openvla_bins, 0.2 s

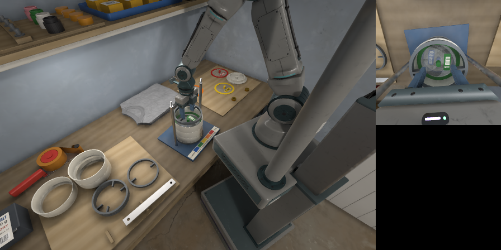R -2 -61 845, 3 69 72, 61 -59 53, 63. Base. Camera 736, -3 -69 -73

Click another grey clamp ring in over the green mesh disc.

128 131 130 128 128 128 175 128 128 128
